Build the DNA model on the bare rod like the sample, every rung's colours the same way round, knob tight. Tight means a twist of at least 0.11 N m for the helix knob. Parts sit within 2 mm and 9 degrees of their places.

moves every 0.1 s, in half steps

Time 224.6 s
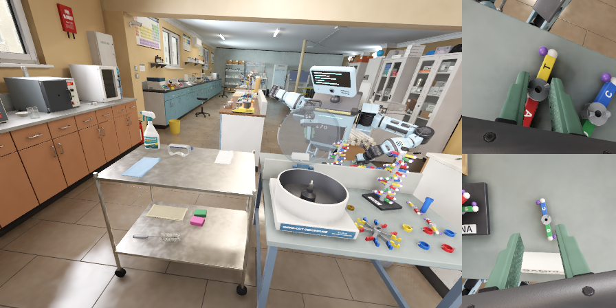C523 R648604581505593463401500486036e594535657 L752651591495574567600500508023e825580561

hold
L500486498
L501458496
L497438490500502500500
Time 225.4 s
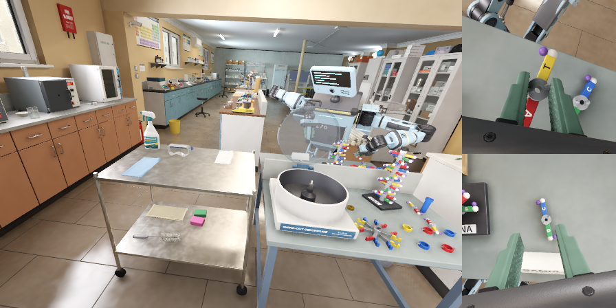C523 R648604581505593463401500486036e594535657 L747630585498575566600500503022e823575559

L456392460500510500500e450470462
L454392460502510500500
L452390460
L450388462
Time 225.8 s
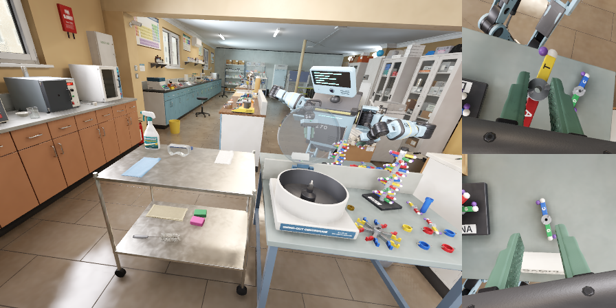C523 R648604581505593463401500486036e594535657 L738606577502575566600500497022e813569551

L449390465502496500500e448460473
L443394465504492499500e444458475
L435396468504490499500e437456478
L430406473502498502500
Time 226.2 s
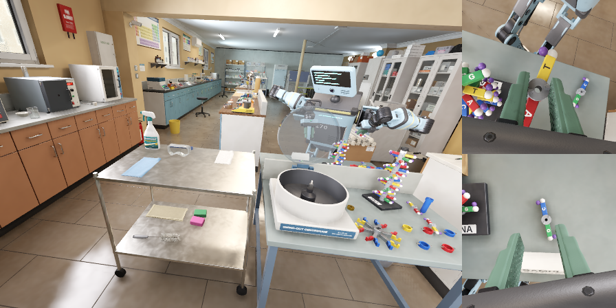C523 R648604581505593463401500486036e594535657 L726583569499573568600500501022e800560546

L431422481500512500500
L436442489498518500500
L445468497496518501500
L462486501498512500500
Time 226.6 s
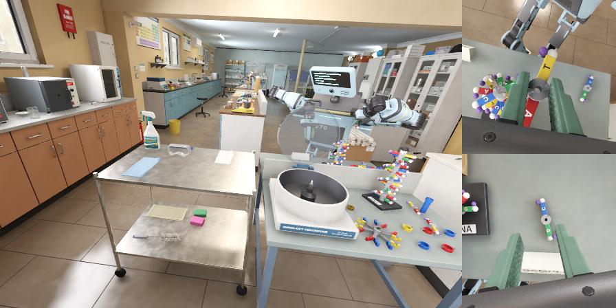C523 R648604581505593463401500486036e594536657 L713570566506574567600500491022e781553542

hold
hold
hold
L500500502
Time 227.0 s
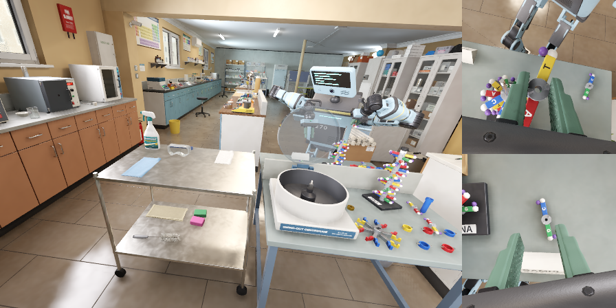C523 R648604581505593463401500486036e594536657 L711569566508574566599500489022e778553542

L496500503
L484496504
L471494506e472490500
L463496509500502500500e466488501
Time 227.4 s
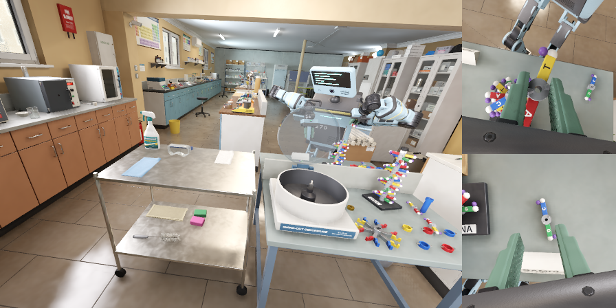C523 R648604581505593463401500486036e594536657 L708569567508574567599500489022e775552542

L463500509e466492501
L471504508e472498500
L480504505500500502500e484498500
L490504503e496498501
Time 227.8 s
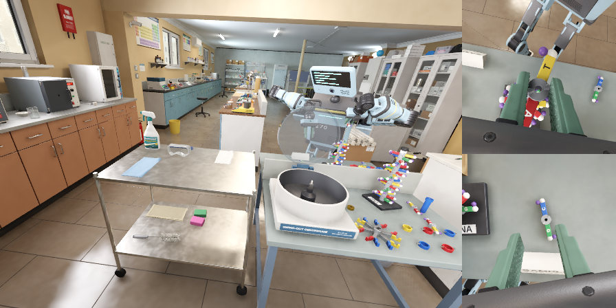C523 R648604581505593463401500486036e594535657 L702569569509574566599500488022e769551542

L498504500e500500500
L500506500e502502500
L500510500e500508498
L500514500
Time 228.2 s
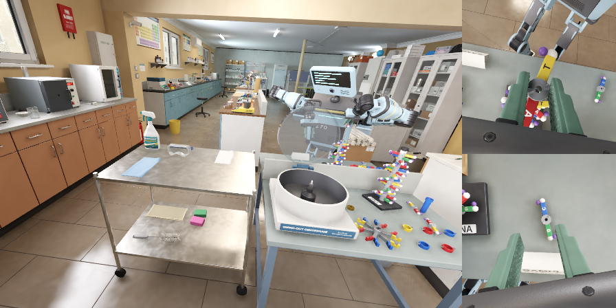C523 R648604581505593463401500486036e594535657 L701570569508574566599500488022e770551542

L502514500
L500510500
L500504500
hold
